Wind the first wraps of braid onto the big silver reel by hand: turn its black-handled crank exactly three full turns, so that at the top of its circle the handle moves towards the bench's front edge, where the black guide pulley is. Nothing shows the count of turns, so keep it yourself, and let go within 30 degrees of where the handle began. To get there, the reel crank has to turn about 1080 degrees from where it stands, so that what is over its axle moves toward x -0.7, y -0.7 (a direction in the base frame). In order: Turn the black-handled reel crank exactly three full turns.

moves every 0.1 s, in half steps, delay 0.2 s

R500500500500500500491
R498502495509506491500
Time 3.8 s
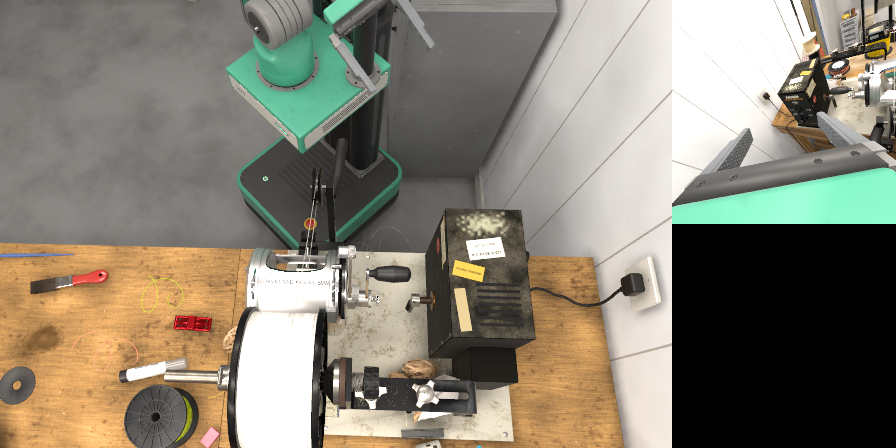C568 R524678391558543431419530450110e426667508

R498504486520518478482
R499508473537532462500
R496510463550544446478
R493514456557554436500
R494514454561558431488
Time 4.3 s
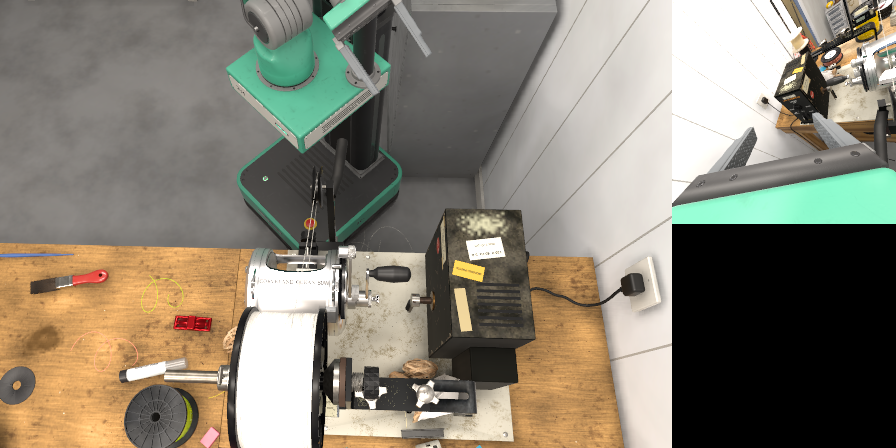C568 R524679388556545430420550468091e428666507

R494516454559560430500
R495518452558560429491
R494518454555562430500
R491520450553562429490
R493520451550564430500
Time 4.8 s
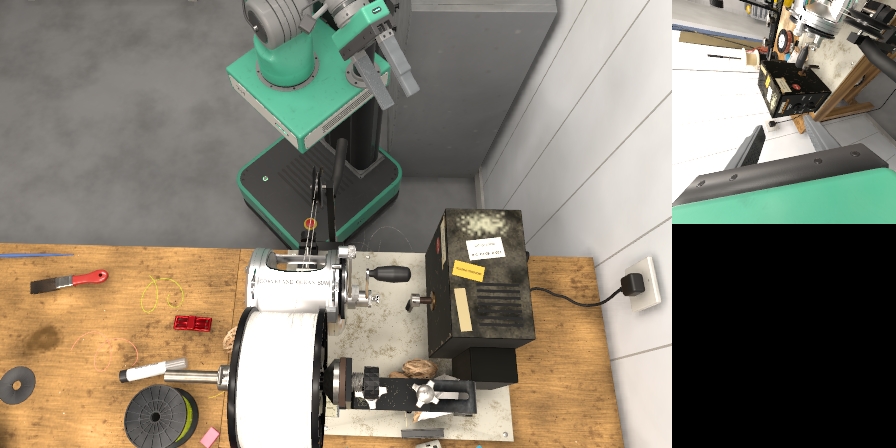C568 R523683377549550428460586533066e435658502

R495522452551564429490
R495522452549566430500
R496524450547566429500
R496526450544568430500
R494526449542568429500
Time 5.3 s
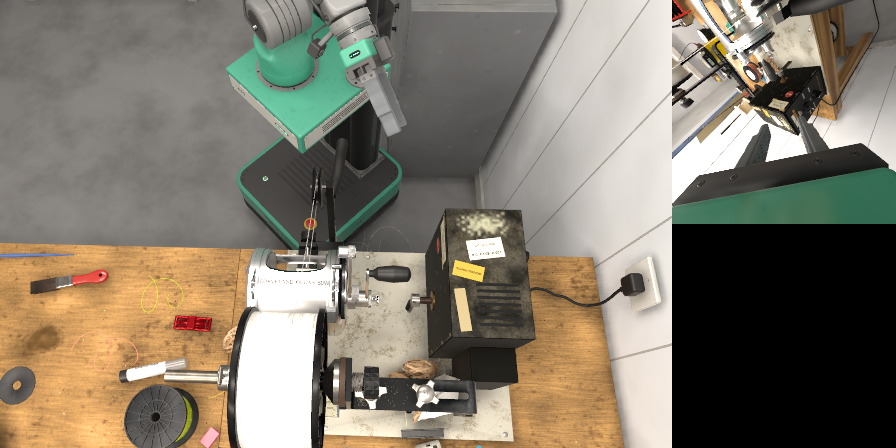C568 R521688366540555427534565568047e442652494

R495528452540570428500
R495528452539572427500
R495530452538572429500
R495536452536572428500
R495538452534574428500
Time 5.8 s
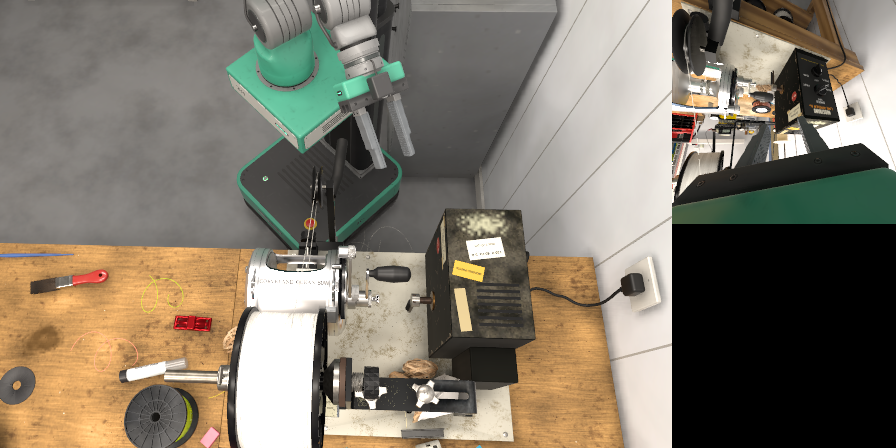C568 R520694354532560426590506544047e449647484

R497538453532574429500
R497538453530576428500
R497542453527576429500
R497540453524576430500
R499540453523576429500
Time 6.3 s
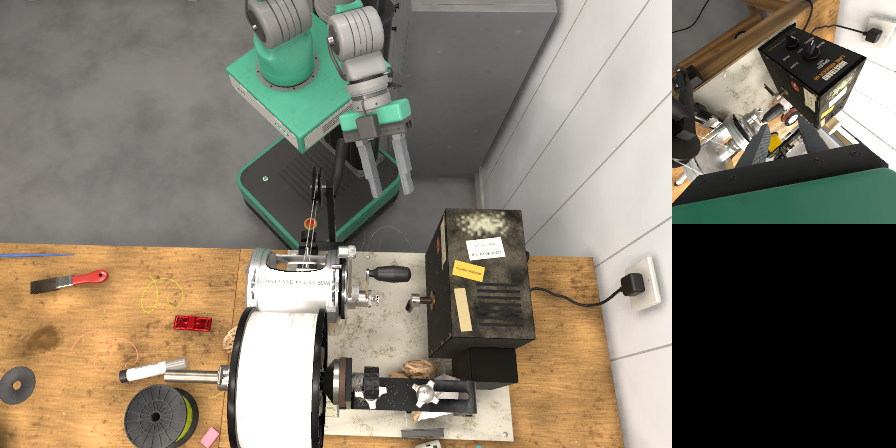C568 R520703343523564427584449481047e457644473

R500540456521576433500
R500538461519570438500
R501530468514560449500
R502524477510548458500
R500514485505532474500
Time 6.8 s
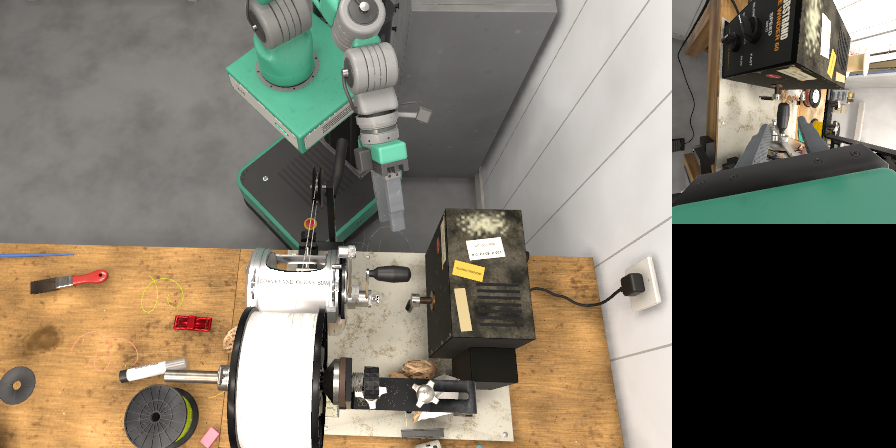C568 R519713332514568428522427436047e465644461

R501508492502516486500
R500504496
hold
hold
hold
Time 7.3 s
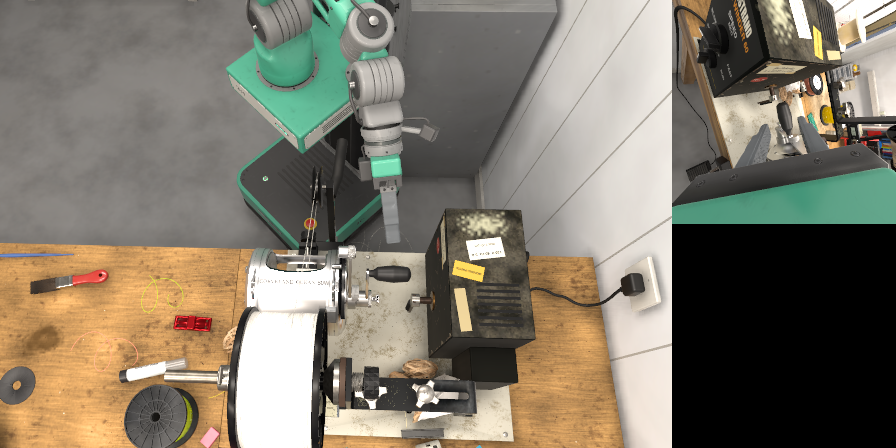C568 R520716329511568428497428431047e468645456

hold
R504528471
R507556440
R511578422
R509570425
R506552446
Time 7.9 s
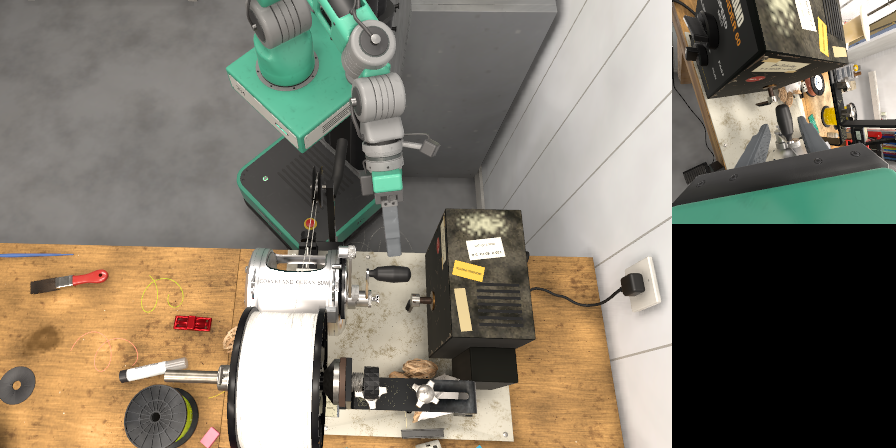C568 R521722322511568428497428431047e471646451

R505536469500500500487
R503532517503498499500
R501536562506498501500
R500552583512500499500
R500582590522500501500
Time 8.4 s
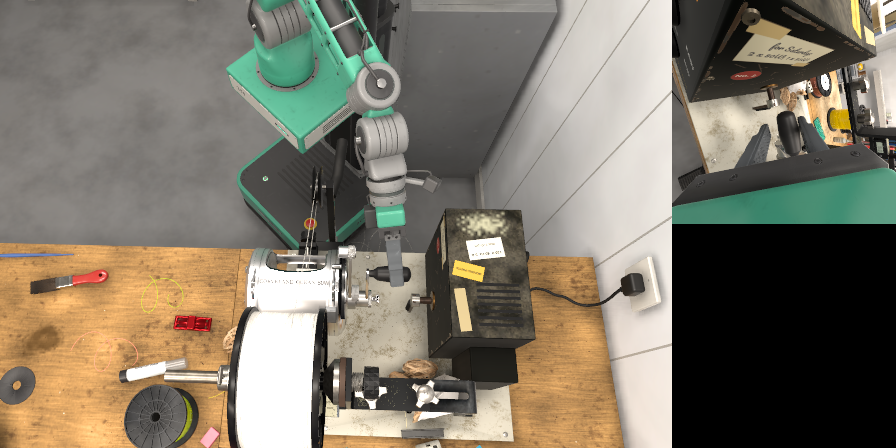C568 R522733315512569428497428431049e476651440

R500604564526500501500
R501608531526500501500
R499598506524500500500
R499576487522500501500
R496518479515500500500
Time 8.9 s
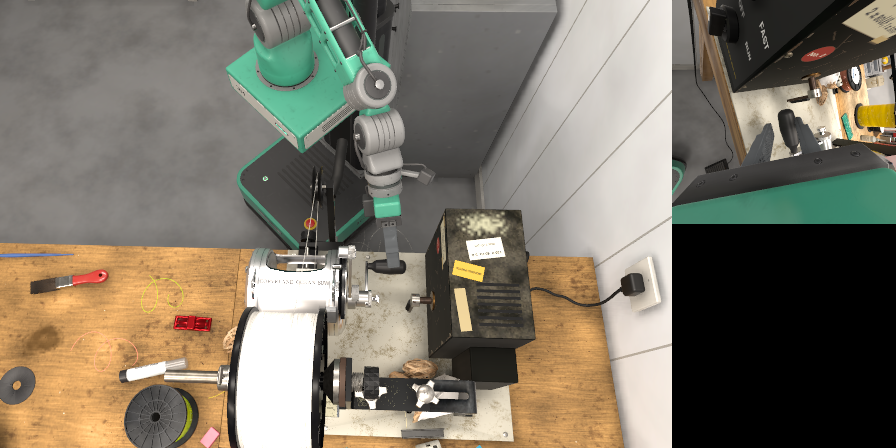C568 R522749328512577438497438422037e476650443

R493466477511500500500
R492436474
R490442478506500501500
R495484476507500499500
R499528469509500500500
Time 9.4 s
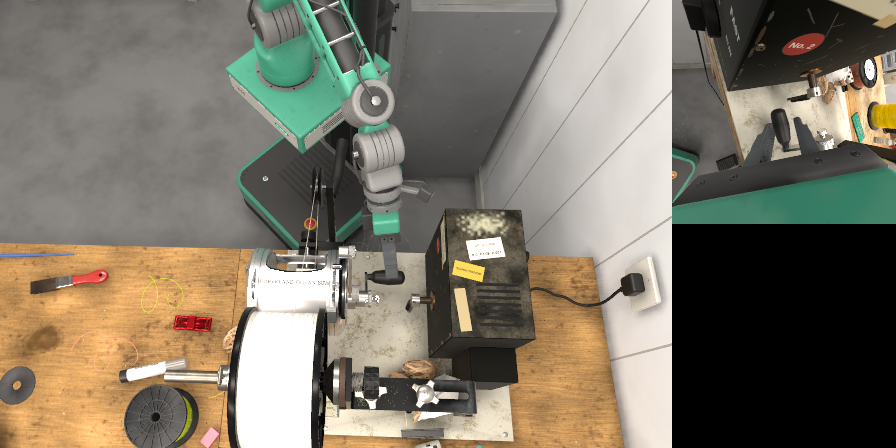C568 R521747323512583445497445417034e477652437

R502568461509500500500
R507582450
R505574430498500499500
R506556407494500499500
R505526395489500500500
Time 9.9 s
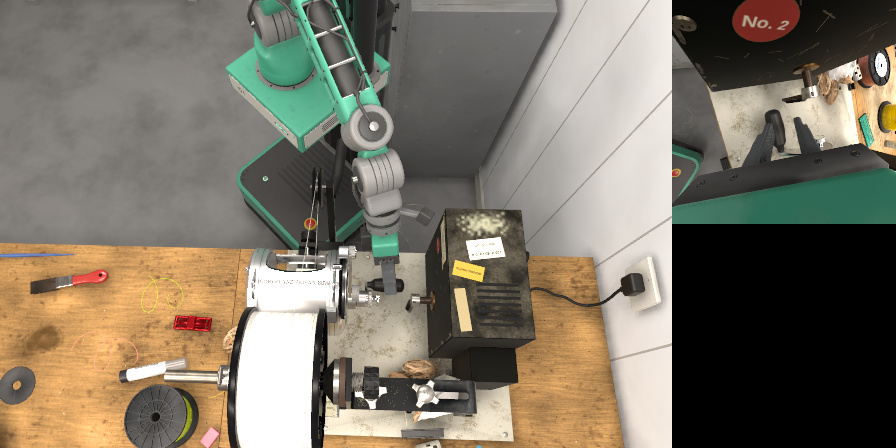C568 R521755315512586450497450413034e480657428

R504502388483500499500
R500480386478500499500
R503468390474500499500
R503464405474500499500
R502460422476500500483
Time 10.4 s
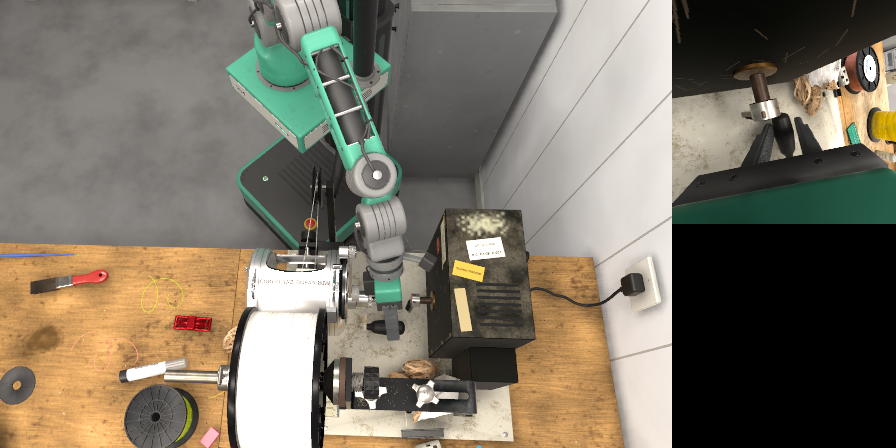C568 R522760293512582444498444417037e483669413

R500454452480500500500
R498442475481500498500
R498446486486500498500
R498458490
R498470490
